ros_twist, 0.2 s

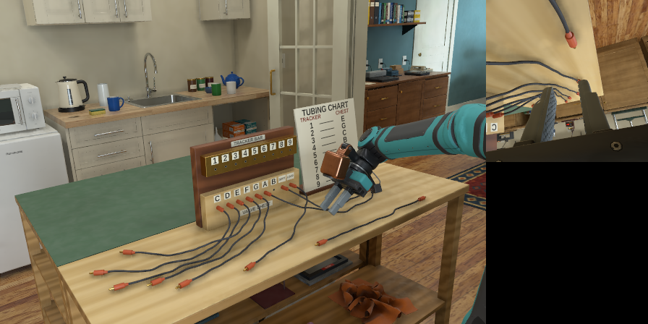R 245 -380 94, 70 26 -67, -35 94 -1, 26. Base. Camera 610 638 568, -13 -95 -30, -99 14 -4

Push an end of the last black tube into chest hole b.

twist: {linear: {x: 0.001, y: 0.015, z: -0.070}, angular: {x: -0.01, y: -0.01, z: 0.19}}
gripper: {position: 0.026}
cmd_vel: {linear: {x: 0.000, y: 0.000}, angular: {z: 0.00}}
